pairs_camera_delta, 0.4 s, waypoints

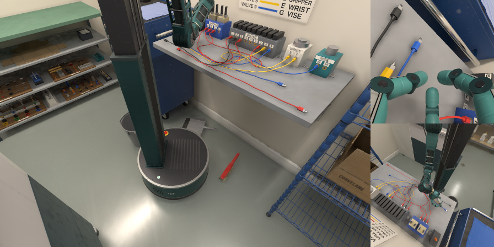R 0 -579 1157, -25 -11 96, 70 -71 10, 16, tips 0 -16 152, 15 9 152, -14 8 152. Base. Camera 1391, -3 -69 -72

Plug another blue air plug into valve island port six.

position x=-43 y=+7 z=+33 rotation rx=-0.2 ry=-8.4 rz=-8.2 grip=-1 thumb thumb_x=+0 thumb_y=+0 thumb_z=+0 index index_x=+0 index_y=+0 index_z=+0 middle middle_x=+0 middle_y=+0 middle_z=+0 | base forward=+0 left=+0 turn_left=+0.0
